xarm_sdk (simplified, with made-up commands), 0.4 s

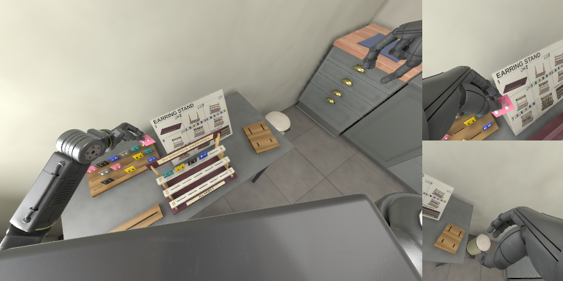R 360 -400 1371, 0 0 -100, 100 0 0, 36, tips 13 15 104, 20 63 105, 5 63 105, -9 34 56, -18 32 50. L 454 201 1092, 7 -52 -85, -97 -23 7, 0, tips 12 -34 105, 20 -44 106, 5 -45 106, -8 -35 48, -18 -34 44. Base. Camera 119 -10 1575, 51 -7 -86, -14 -99 0
right.set_servo_cartesian([359.5, -399.9, 1370.8, 179.8, -0.2, 90.2])
right.set_gripper_position(378)
right.move_thumb(12.7, 14.9, 104.1)
right.move_index(20.0, 63.4, 105.1)
right.move_middle(5.3, 63.4, 105.3)
right.move_ring(-8.7, 33.9, 55.7)
right.move_little(-17.9, 32.3, 49.6)
left.set_servo_cartesian([454.1, 200.8, 1091.8, 175.4, -31.6, -74.0])
left.set_gripper_position(0)
left.move_thumb(12.5, -34.3, 105.0)
left.move_index(20.3, -43.8, 105.7)
left.move_middle(5.5, -45.0, 105.5)
left.move_ring(-8.2, -35.4, 48.3)
left.move_little(-18.3, -34.4, 44.1)
base.move(0.0, 0.0, 0.0)

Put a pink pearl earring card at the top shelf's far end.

right.set_servo_cartesian([359.8, -400.3, 1370.6, 179.8, -0.3, 90.2])
right.set_gripper_position(379)
right.move_thumb(12.9, 14.3, 104.1)
right.move_index(20.0, 64.0, 105.1)
right.move_middle(5.2, 63.1, 105.2)
right.move_ring(-8.3, 33.6, 55.4)
right.move_little(-17.4, 32.3, 48.9)
left.set_servo_cartesian([436.5, 85.2, 1111.7, 183.8, -38.3, -81.3])
left.move_thumb(13.5, -44.2, 101.8)
left.move_index(18.9, -38.6, 103.8)
left.move_middle(5.0, -40.3, 103.4)
left.move_ring(-8.3, -34.7, 49.0)
left.move_little(-18.1, -34.4, 44.1)
